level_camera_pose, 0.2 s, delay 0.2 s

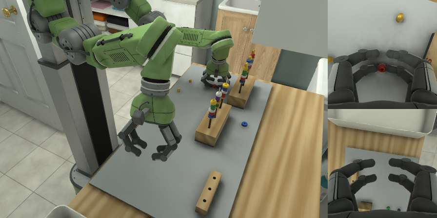R -34 440 362, -10 94 -32, -95 0 31, 24, tips 18 -21 130, 18 20 131, -18 20 130, -18 -20 130. L 235 632 928, 8 96 28, 96 0 -27, 11, tips 18 14 130, 18 -13 130, -18 -16 131, -18 16 131. Base. Camera 649, 0 64 77, 100 0 0
R491610340490594468405500531024t500500500i500500500m500500500r500500500 L559658482508596528596500473011t500500500i500500500m500500500r500500500 B500500500

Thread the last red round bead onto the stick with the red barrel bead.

Rm500500499r500500499 L559658482508596528596500473013t500501501i500499501m500501500r500500501
